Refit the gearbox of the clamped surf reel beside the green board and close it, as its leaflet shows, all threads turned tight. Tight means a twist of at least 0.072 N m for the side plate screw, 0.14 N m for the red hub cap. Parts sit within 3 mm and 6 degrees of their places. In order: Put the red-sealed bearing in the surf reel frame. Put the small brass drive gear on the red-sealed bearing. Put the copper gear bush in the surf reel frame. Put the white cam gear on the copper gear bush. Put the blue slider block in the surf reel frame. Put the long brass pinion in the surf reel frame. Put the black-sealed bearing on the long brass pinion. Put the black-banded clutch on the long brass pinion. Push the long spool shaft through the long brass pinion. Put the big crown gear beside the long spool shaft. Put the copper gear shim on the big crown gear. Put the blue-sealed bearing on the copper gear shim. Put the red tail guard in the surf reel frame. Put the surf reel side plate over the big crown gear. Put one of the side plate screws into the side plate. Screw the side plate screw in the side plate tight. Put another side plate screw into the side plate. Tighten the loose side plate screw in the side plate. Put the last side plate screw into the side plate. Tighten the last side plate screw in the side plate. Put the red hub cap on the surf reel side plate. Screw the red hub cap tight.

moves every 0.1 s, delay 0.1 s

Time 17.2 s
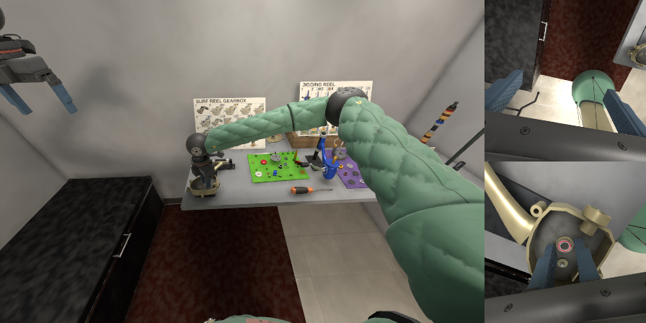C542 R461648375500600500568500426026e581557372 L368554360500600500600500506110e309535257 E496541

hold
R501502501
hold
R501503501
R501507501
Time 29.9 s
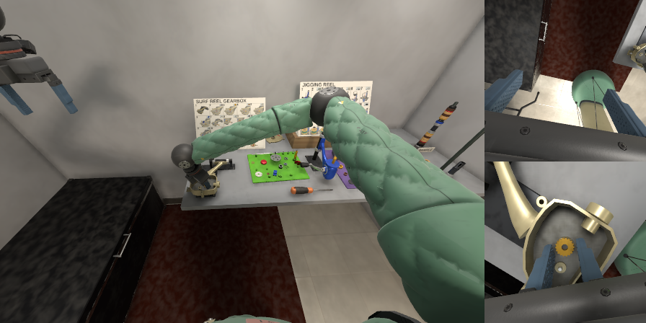C542 R461650375519596521574500433030e569557373 L368554360500600500600500506110e310535257 E496541

hold
R501496501499502500500
R501486500499505500500
R508477502499514501500
R519474505498527503500
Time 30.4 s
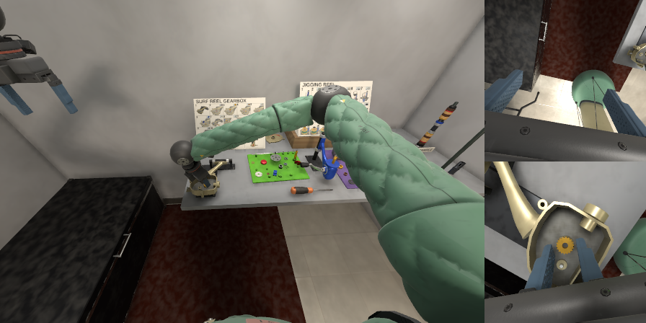C542 R461645375520596519570500429030e570556373 L368555360500600500600500506110e310535257 E496541

R534477511497534504489
R546486515497535504500
R553494518498534504500
R553500518499533504500
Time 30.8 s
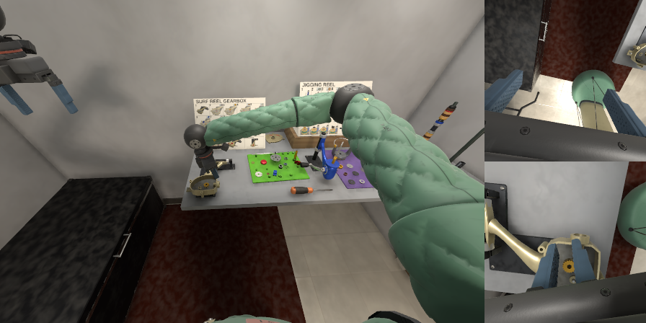C542 R475637379520598507531500405019e584554372 L369554360500600500600500506110e309535257 E496541

R554501519500534504500
R553503518500534504500
R552502519500533505500e552503481
R554502521501534505500e555502478
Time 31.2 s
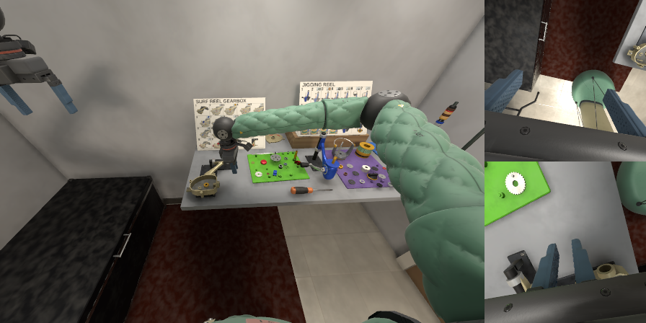C542 R497637386515599498483500401019e607557366 L368554360500600500600500506110e309535257 E496541

R554501521501533504500e551502477
R552502520502532504500e547501476
R551506520503534503500e546502474
R551510520503537503500e544503473
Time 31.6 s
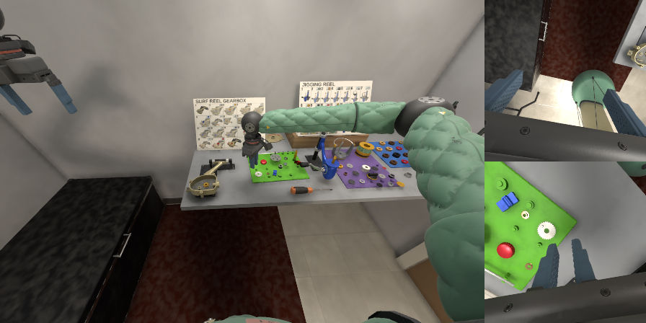C542 R519637394507600495439500421019e628558356 L368554360500600500600500506110e309535257 E496541

R543520517503537503500
R532533513504538503500
R518537509504531502500
R509534505503520501500
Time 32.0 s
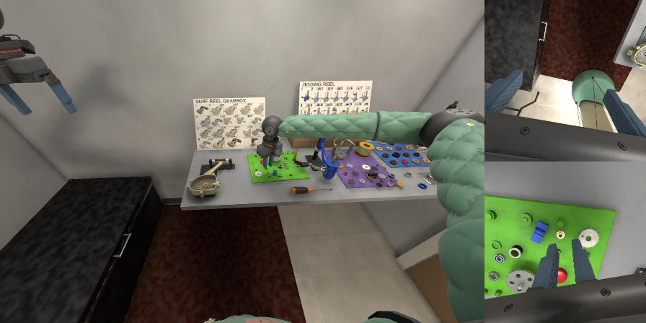C542 R534646400500600498407500463019e642563347 L368554360500600500600500506110e309535257 E496541

R502523502501509500500
hold
R500503501
hold
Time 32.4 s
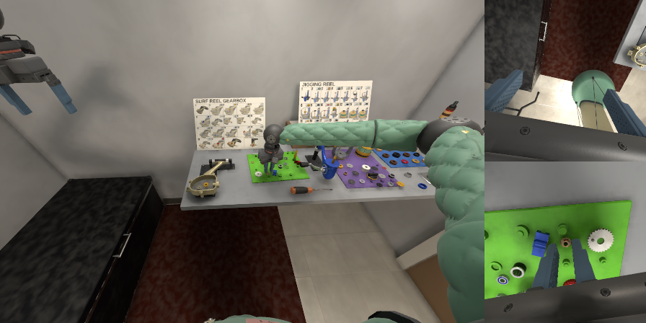C542 R535653400500600500403500475019e643568346 L368554360500600500600500506110e309535257 E496541

hold
hold
hold
R500502501
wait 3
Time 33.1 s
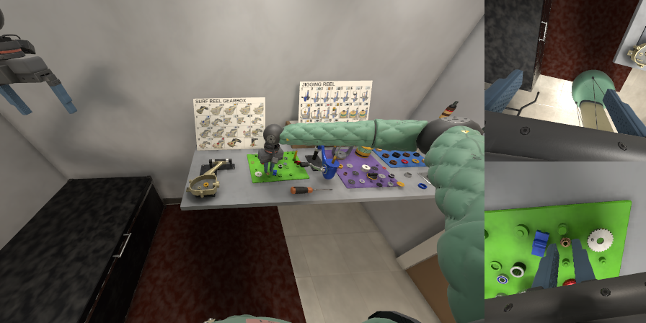C542 R535653401500600500403500475019e643568346 L368554360500600500600500506110e309535257 E496541

R500509501
R500515501500501500481
R500514501
R501507501
hold
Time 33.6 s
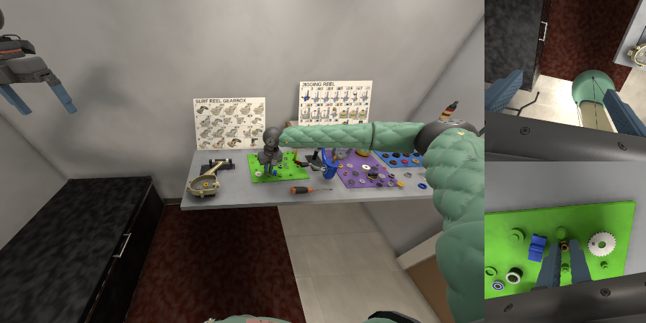C542 R535656401500600500403500476009e642569346 L368554360500600500600500506110e309535257 E496541

hold
hold
R501493501
R500481500500502500500e503486499
R495467499500506500500
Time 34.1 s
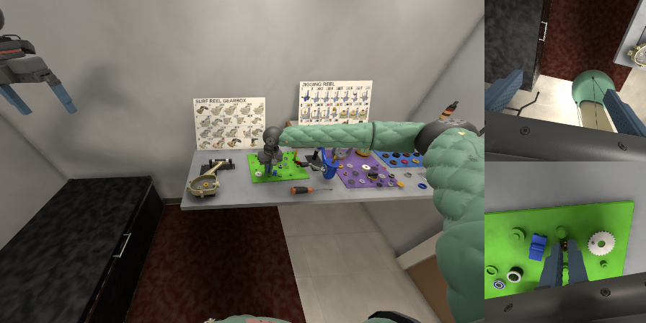C542 R535654401500600500403500476009e642569346 L368554360500600500600500506110e309535257 E496541

R487460496500511500500
R475464492500513500500
R464474488500514500500
R456487485499513500500e472492519
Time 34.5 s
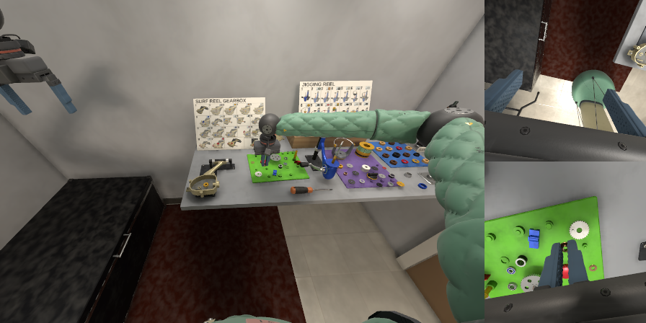C542 R527639398500600500400500491009e641562348 L368554360500600500600500506110e309535257 E496541

R450495483500512500500e468494521
R449500482500511500500
R448502482500511501500
R449501483500511501500
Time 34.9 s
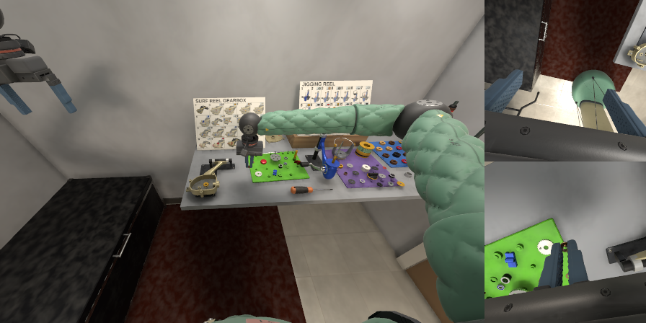C542 R507636391501600500400501509009e628560356 L368554360500600500600500506110e309535257 E496541

R451502483500511501500
R450502483499511500500e457501518
R449502482499511500500e455501517
R450501483500511500500e455501515
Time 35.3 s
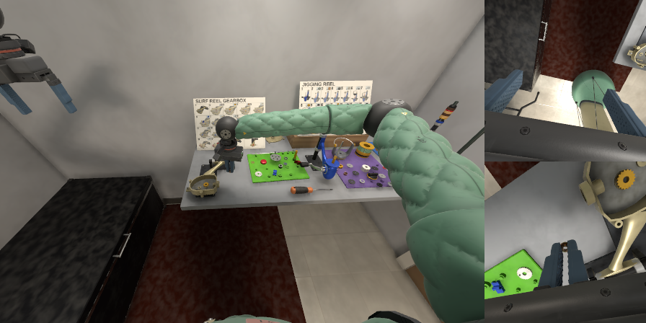C542 R486636383500600500403500524009e610563364 L368554360500600500600500506110e309535257 E496541

R450503483500511501500e454503513
R450504483500511501500
R452506484500511501500
R459514486500511500500
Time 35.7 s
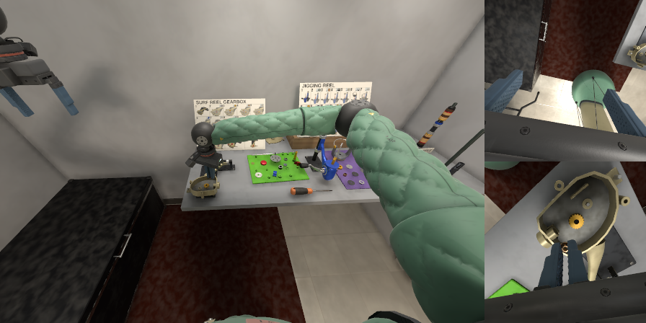C542 R465638376500600500408500540009e592566370 L368556360500600500600500506110e309535257 E496541

R469521490500511500500
R484524494500508500500
R494521498500505501500
R500514501
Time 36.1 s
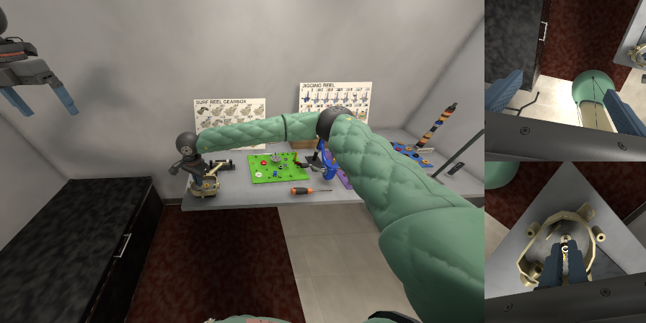C542 R454646372500600500414500552009e578571372 L368556360500600500600500506110e310535257 E496541

hold
hold
hold
R501503501
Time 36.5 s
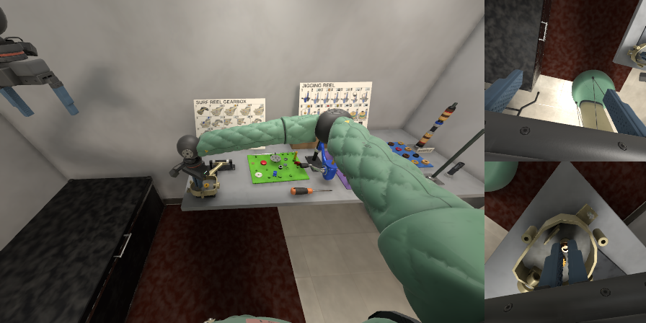C542 R453648372499600500415500552009e578573372 L368556360500600500600500506110e309535257 E496541

R501505501
R501507501
R501507501
R500506501
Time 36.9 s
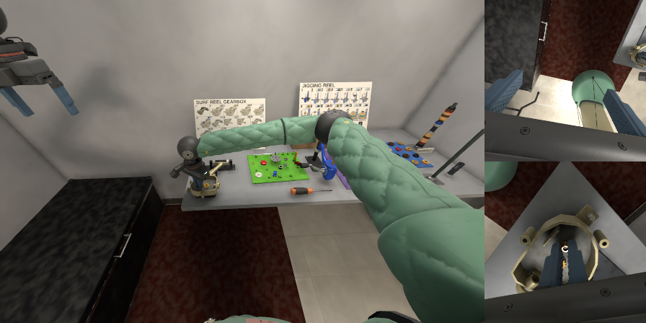C542 R453650372500600500415500552009e578574372 L368556360500600500600500506110e309535257 E496541

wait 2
R501501501500500500500
R501501501500500500510
R501501501500500500508
hold
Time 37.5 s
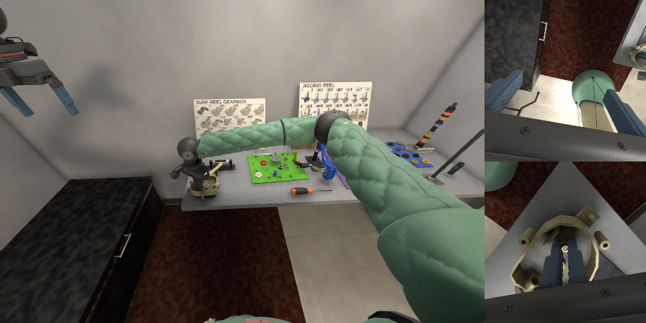C542 R453650372500600500415500552009e577575372 L368556360500600500600500506110e309535257 E496541

hold
R501500501
R501491501500498500500
R502481501500495500500
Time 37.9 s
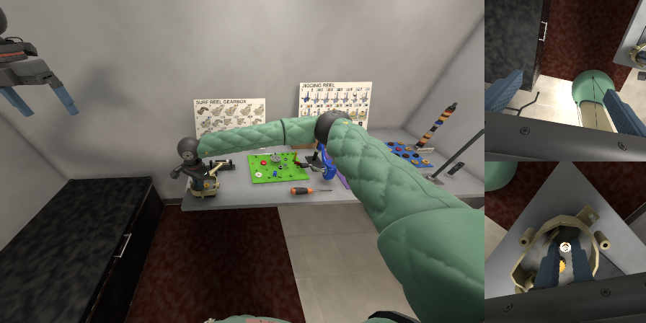C542 R453650372500600500415500552017e578574372 L368556360500600500600500506110e309535257 E496541

R510471505500487500500
R520468509500480500500
R534473515500476500500
R545483518500476500531
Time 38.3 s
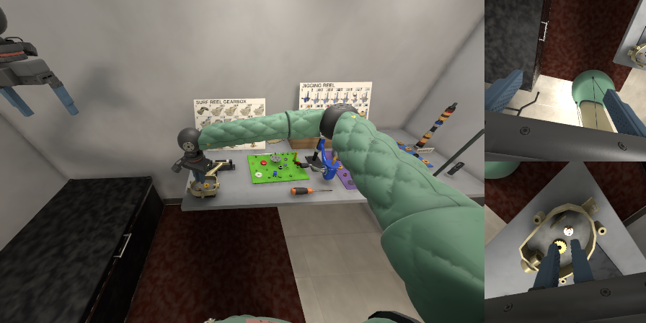C542 R457639374500600500407500537017e582568372 L368556360500600500600500506110e310535257 E496541

R552494521499477500500
R553499522499478500500e547490488
R553502523500479500500 Le499502496
R551501521500479500500e542491486
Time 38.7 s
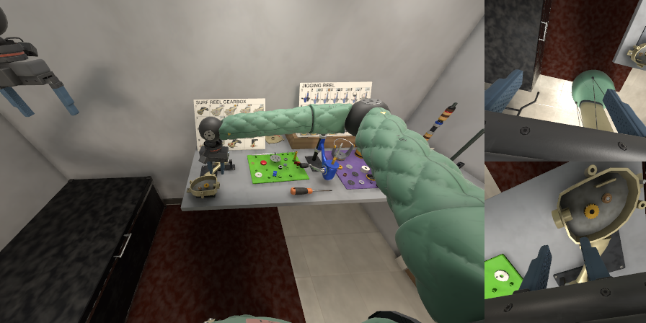C542 R477635381500600500400500505048e601564368 L368556360500600500600500506110e309536257 E496541

R552504521500479499500
R552499523500479500500
R552503521500479500500
R551504521500478500500
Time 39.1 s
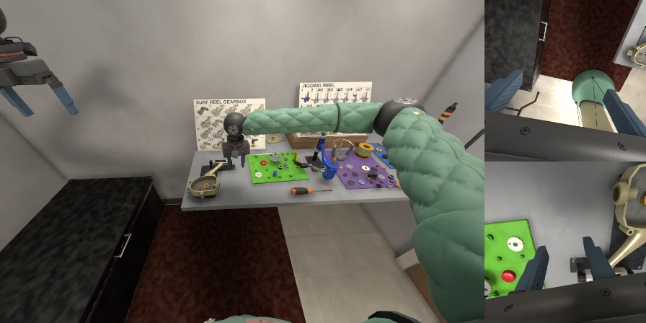C542 R498634390500600500403500475048e619561361 L368556360500600500600500506110e309535257 E496541

R549511521500476500500
R545521519500475500500
R532535513500475500500e517509489
R521543509500476499500
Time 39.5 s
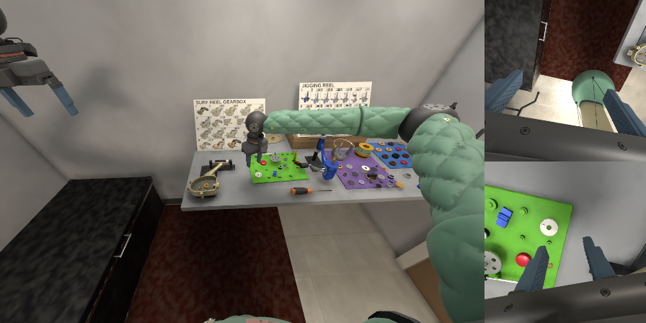C542 R517638397500600500417500445048e633563353 L368556360500600500600500506110e309535257 E496541

R509538505500484500500
R504530502500491500500
R501516501
hold
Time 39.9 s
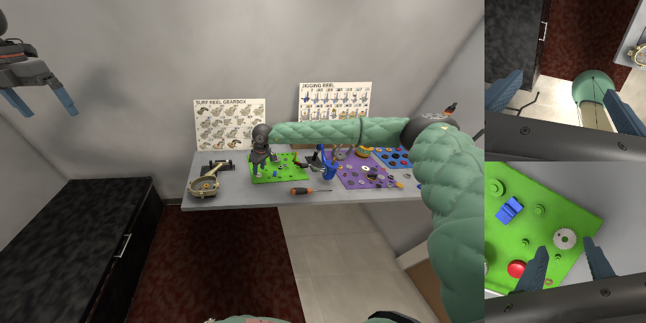C542 R523653399500600500433500426048e634569352 L368556360500600500600500506110e309536256 E496541

hold
R501502501
R501503501 Le500505498
R501507501500499500500
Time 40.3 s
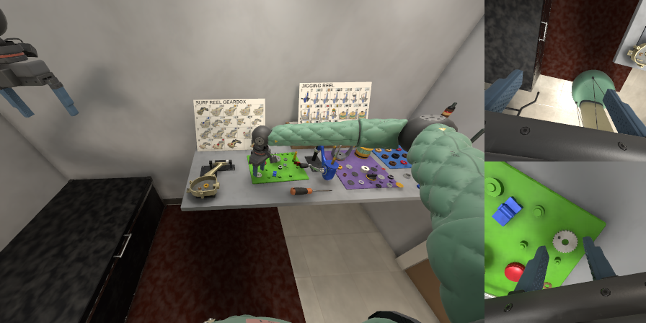C542 R523654399500600500433500425048e634569352 L368556360500600500600500506110e309535257 E496541

R501512501500497500500
R501512501
R501513500500498500500
R500509500
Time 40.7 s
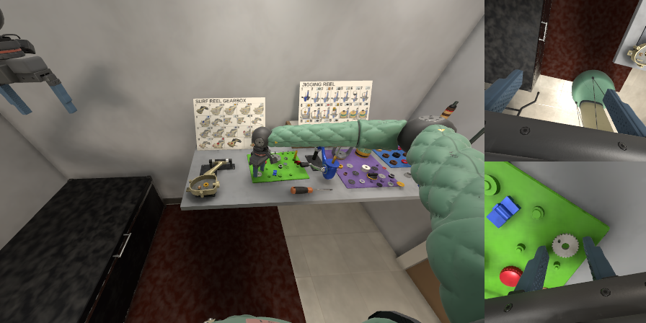C542 R523656399500600500436500424048e634570352 L368554360500600500600500506110e309535257 E496541

hold
R501502501
R501502501500500500460
R501502501500500500460
R501502501500500500460
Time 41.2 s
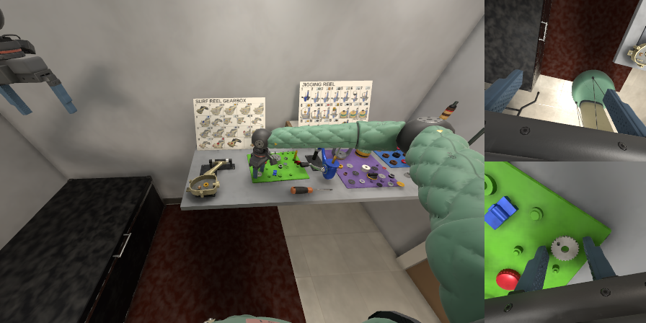C542 R523657399500600500436501423048e634571352 L368554360500600500600500506110e309535257 E496541

R501502501500500500460
R501502501500500501490
R501502501499500501490
R501502501499500500490
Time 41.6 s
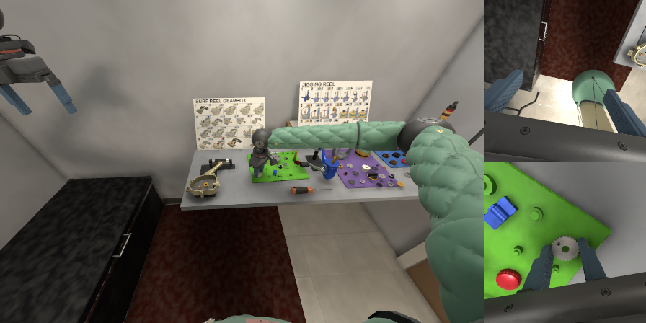C542 R523657399500600501436500423035e634571352 L368554360500600500600500506110e309535257 E496541

hold
hold
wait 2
R500492501500498500500
R499480500500495500500
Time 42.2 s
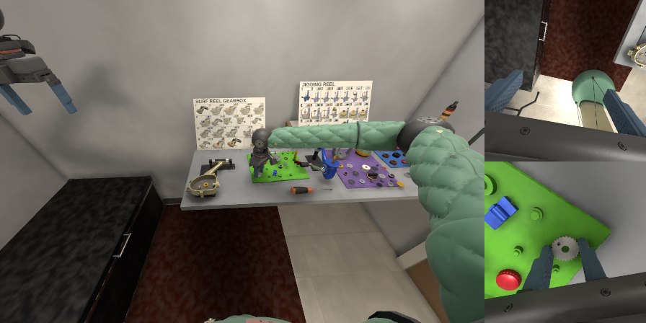C542 R523657399500600500436500423035e634571352 L368554360500600500600500506110e309535257 E496541

R495466499500485500500
R488461496500474500500e496477504
R475463491500467500500e488475509
R464474486500466500500
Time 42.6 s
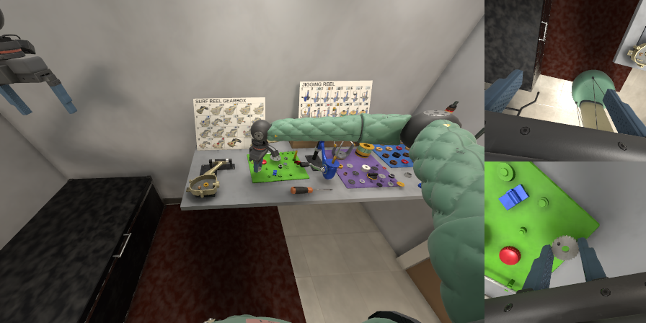C542 R520645398500600500453500412035e634565352 L368554360500600500600500506110e309535257 E496541

R456487483499467500500
R453496482499470500500
R450501481500472500500
R450501481500473501500e459499518
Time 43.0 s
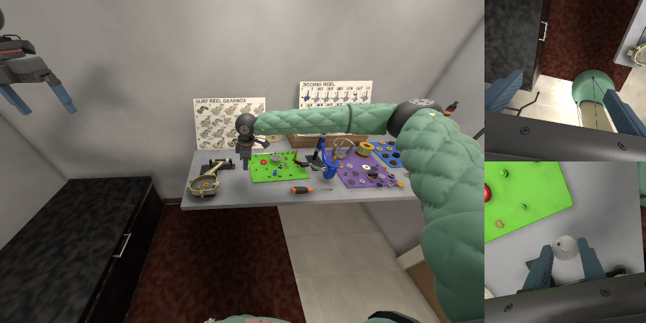C542 R503637392500600500499500400035e622561359 L368554360500600500600500506110e309535257 E496541

R450501481500472501500e458497517
R451501481500472501500e455496516
R450502480500472500500e453499515
R450502481500473500500
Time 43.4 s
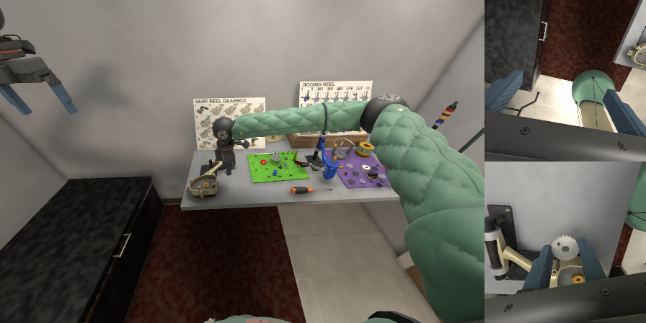C542 R483637384500600500537500407035e605560366 L368554360500600500600500506110e309535257 E496541

R450504481500474500500
R453508482499474501500
R460515485499472501500
R471522490500472501500
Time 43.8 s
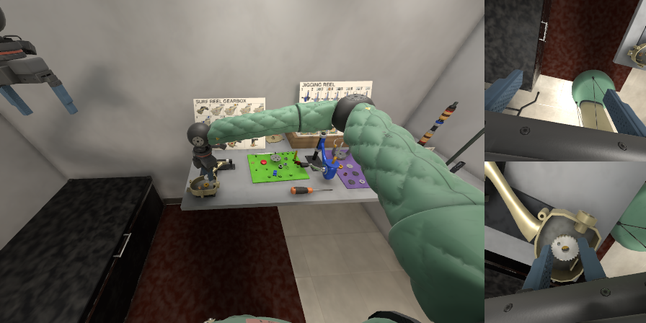C542 R462638375500600500570500428035e586562372 L368555360500600500600500506110e309535257 E496541

R483525494500479500500
R494522498500488500500
R500513501
hold
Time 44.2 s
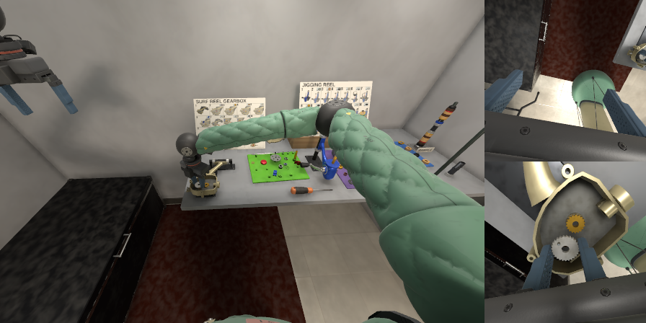C542 R453647372500600500588500452035e577567373 L368555360500600500600500506110e310535257 E496541

hold
hold
R501503501
R501505501
R501507501
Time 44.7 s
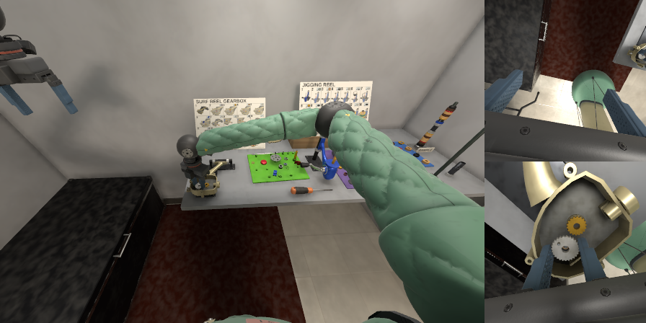C542 R453648372500600500588500453035e577568373 L368555360500600500600500506110e309535257 E496541

R501507501
hold
hold
R501502501500500500510
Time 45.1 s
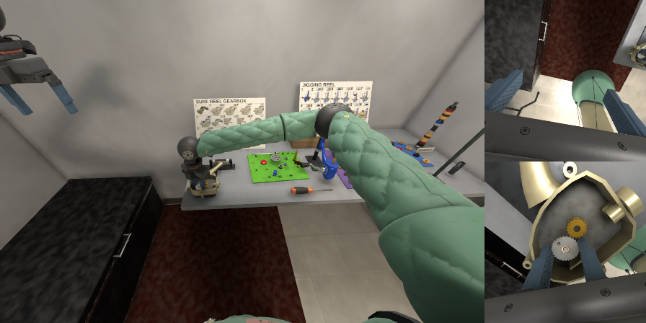C542 R454650372500600500588500453035e577569372 L368555360500600500600500506110e309535257 E496541

R501502501500500500506
hold
hold
R501500501500501500500
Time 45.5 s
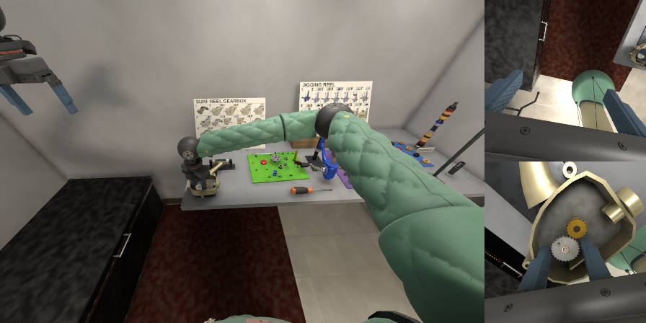C542 R454650372500600500588500453041e577569372 L368555360500600500600500506110e309535257 E496541

R501491501500506500500
R502482501500513500500
R507478503500527500500e508486500
R515480505500541500500e515487499
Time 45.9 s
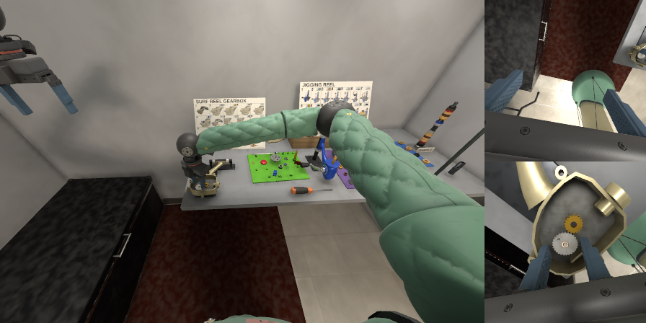C542 R454645372500600500581500442041e577567372 L368555360500600500600500506110e310535257 E496541

R525484509500548500500e525490497
R533489511500549500482e532494495 Le499505497
R540494514500550501500e538495493
R544501514500550500500
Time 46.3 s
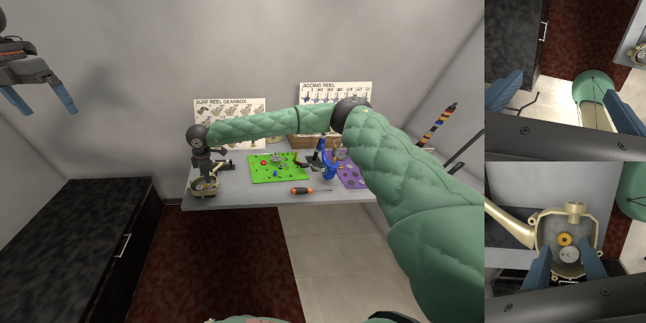C542 R465638376500600501527501404026e587563371 L369555360500600500600500506110e309534257 E496541

R544500515500550500500
R542502514499549500500
R543502515499549500500
R542502515500549500500e536498487
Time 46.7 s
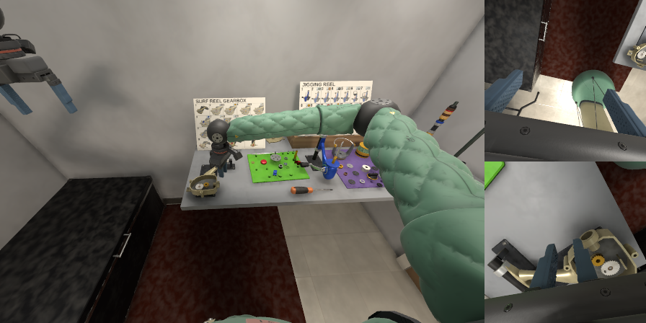C542 R482637381500600500457500410023e604563367 L368554360500600500600500506110e309535257 E496541

R543501515500550500500
R542502514500550500500
R543503514499549500500
R543501515500550500500e533500483
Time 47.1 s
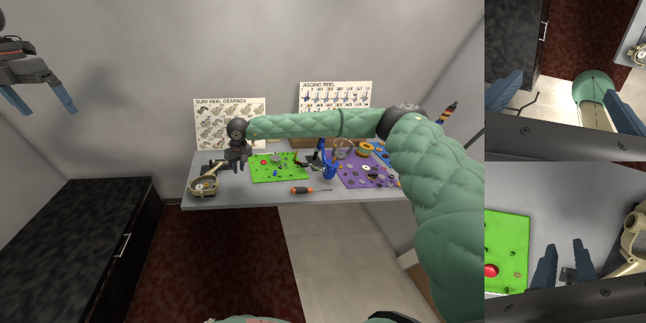C542 R500638387500600500408500460023e619565361 L368555360500600500600500506110e309535257 E496541

R542501514500549500500e531497483
R542502514500549500500e531497482
R542502514499549500500
R542502514500549500500
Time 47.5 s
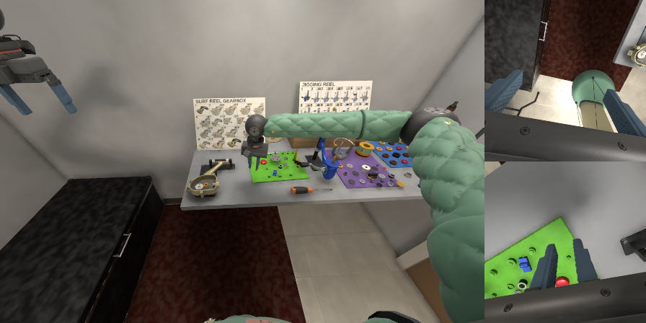C542 R517637392500600501404500530023e633564353 L368554360500600500600500506110e309535257 E496541

R543503514500550500500
R543504514500550500500e528501479
R538508513499549500500e523501482
R532513512500549500500e518503485
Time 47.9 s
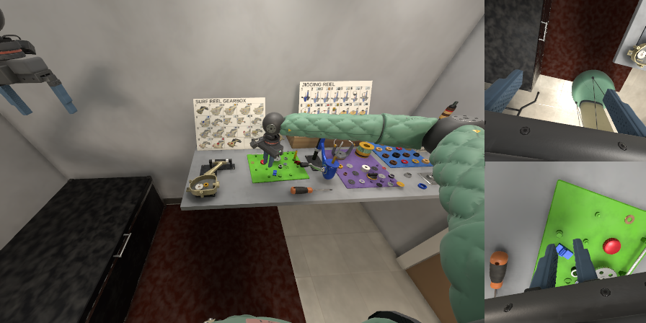C542 R534638397500600500447499585023e645566344 L368554360500600500600500506110e309535257 E496541

R525521509500550500500e515508487
R518525507500548500500e509512491
R511528504499537500500e504513495
R504525502500523500500e501510498
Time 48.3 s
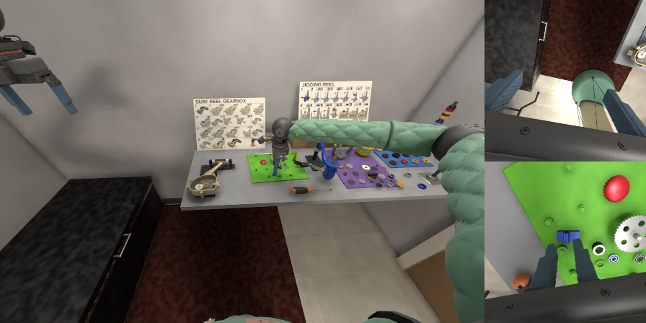C542 R544646400500600500512500599023e650569340 L368555360500600500600500506110e309535257 E496541

R501517501500512500500
hold
hold
hold
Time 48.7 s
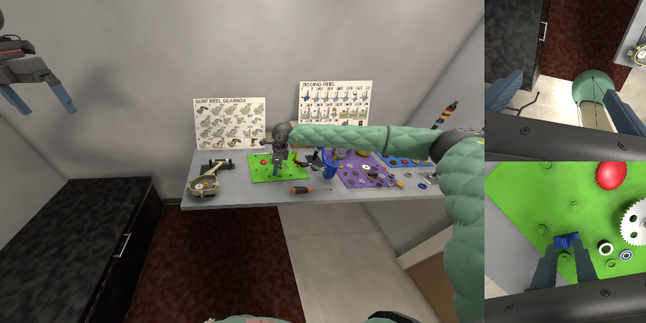C542 R544651401500600500527500596023e650572339 L368554360500600500600500506110e309535257 E496541

R501507501
R501512501
R501514501
R500512501
R500508501
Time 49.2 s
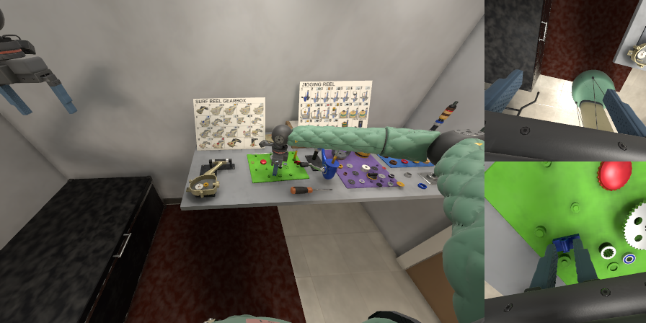C542 R544654401500600500527500596023e650574339 L368554360500600500600500506110e309535257 E496541

hold
hold
R501502501500500500477
hold
hold
